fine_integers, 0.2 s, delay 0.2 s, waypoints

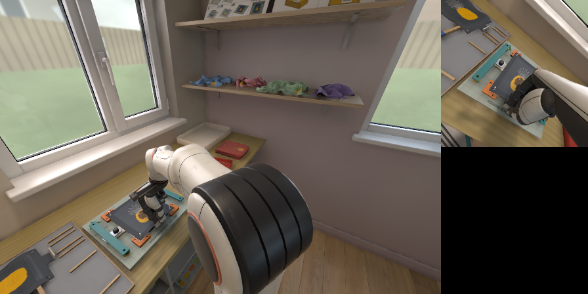R 508 -33 874, -25 -7 -96, 92 28 -26, 0, tips 22 55 177, 34 75 179, 9 77 177, -14 57 93, -30 55 84. Base. Camera 7 95 1452, 64 -59 -49, -68 -73 0
50786,-3262,87447,-17718,-23754,3184,17,2165,5466,17676,3388,7543,17885,893,7683,17712,-1379,5693,9253,-3005,5528,8386,0,0,0

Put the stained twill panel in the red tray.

51801,-2932,88747,-16367,-21895,6370,0,2361,7659,16829,3114,6255,17389,787,6802,17272,-1373,5692,8555,-2886,5709,7717,35,-45,3
